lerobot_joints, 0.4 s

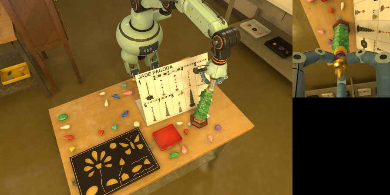R joints 0 48 39 0 84 -136, 657 3 301, 1 0 -100, -73 69 -1, 21, tips 0 -20 132, 15 8 132, -16 10 132. Torso joints 270. Base. Camera 1085 -526 1029, -55 26 -79, 45 89 -2
{"j1.pos": -0.2, "j2.pos": 48.4, "j3.pos": 39.3, "j4.pos": 0.0, "j5.pos": 83.6, "j6.pos": -136.4, "grip.pos": 15, "thumb_x.pos": 0.0, "thumb_y.pos": -20.3, "thumb_z.pos": 132.0, "index_x.pos": 15.2, "index_y.pos": 8.1, "index_z.pos": 131.6, "middle_x.pos": -15.6, "middle_y.pos": 10.3, "middle_z.pos": 132.4, "t1.pos": 270.3, "forward.pos": 0.0, "left.pos": 0.0, "turn_left.pos": 0.0}

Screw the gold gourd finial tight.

{"j1.pos": -0.3, "j2.pos": 48.5, "j3.pos": 39.1, "j4.pos": -0.4, "j5.pos": 83.8, "j6.pos": -87.8, "grip.pos": 4, "thumb_x.pos": 0.0, "thumb_y.pos": -12.1, "thumb_z.pos": 127.7, "index_x.pos": 4.0, "index_y.pos": 2.8, "index_z.pos": 124.5, "middle_x.pos": -3.5, "middle_y.pos": 2.2, "middle_z.pos": 124.3, "t1.pos": 270.4, "forward.pos": 0.1, "left.pos": -0.2, "turn_left.pos": 0.0}
